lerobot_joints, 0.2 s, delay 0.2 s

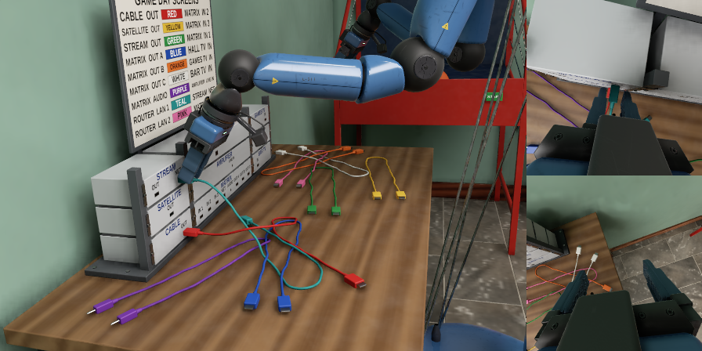R joints 33 0 120 13 -88 -20, 481 -419 253, 57 -10 -82, -17 -99 0, 94. L joints 23 18 81 12 -70 -24, 622 401 152, 51 1 -86, 1 -100 0, 27. Torso joints 804. Base. Camera 169 1279 446, 31 -90 -30, -95 -31 -6
{"right_j1.pos": 33.4, "right_j2.pos": 0.2, "right_j3.pos": 120.5, "right_j4.pos": 13.4, "right_j5.pos": -88.0, "right_j6.pos": -20.1, "right_grip.pos": 100, "left_j1.pos": 23.3, "left_j2.pos": 17.8, "left_j3.pos": 80.5, "left_j4.pos": 12.1, "left_j5.pos": -69.8, "left_j6.pos": -24.2, "left_grip.pos": 29, "t1.pos": 804.1, "forward.pos": 0.0, "left.pos": 0.0, "turn_left.pos": 0.0}

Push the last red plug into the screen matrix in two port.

{"right_j1.pos": 33.5, "right_j2.pos": 0.1, "right_j3.pos": 120.6, "right_j4.pos": 13.5, "right_j5.pos": -88.1, "right_j6.pos": -20.2, "right_grip.pos": 100, "left_j1.pos": 24.4, "left_j2.pos": 14.6, "left_j3.pos": 88.0, "left_j4.pos": 12.4, "left_j5.pos": -74.3, "left_j6.pos": -24.4, "left_grip.pos": 29, "t1.pos": 804.0, "forward.pos": 0.4, "left.pos": 0.0, "turn_left.pos": 0.0}
